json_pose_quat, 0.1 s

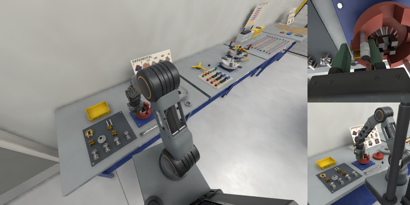R 451 86 940, 1 0 -100, 20 -98 0, 37. Base. Camera 10 137 1564, 58 -25 -77, -39 -92 0
{"arm": {"position": [0.451, 0.086, 0.940], "rotation": [0.000, 0.995, 0.101, 0.004], "gripper": 0.037}, "base": [0.000, 0.000, 0.000]}

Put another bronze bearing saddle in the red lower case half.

{"arm": {"position": [0.451, 0.086, 0.943]}}
